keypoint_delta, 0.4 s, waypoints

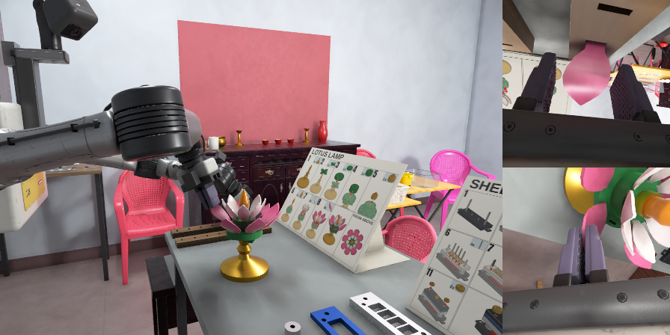R -102 228 783, 40 92 -8, 83 -39 -39, 4. L 0 352 1082, 58 78 25, -39 -1 92, 59. Base. Camera 1178, 0 17 98, 100 0 0

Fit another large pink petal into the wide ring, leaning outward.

R506506515479506486505494476 L500501500515499463484499537 B500500500
